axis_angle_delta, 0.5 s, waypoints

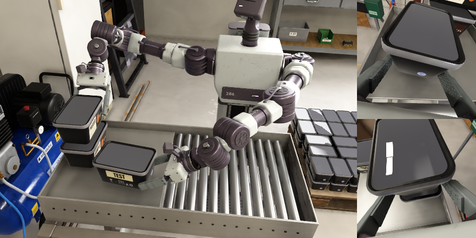R 434 -550 135, 73 4 -68, 6 -100 0, 98. L 619 -293 54, -4 -85 -53, -100 7 -3, 97. Camera 1259 -102 736, -80 -13 -58, -16 99 1

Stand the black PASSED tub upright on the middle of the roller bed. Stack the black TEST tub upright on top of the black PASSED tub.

right position: 0.0 0.0 1.7; rotation: -0.14 -0.99 -0.06 0.2; gripper: 8.7
left position: 0.0 0.0 1.7; rotation: -1.00 0.00 0.04 0.2; gripper: 5.7
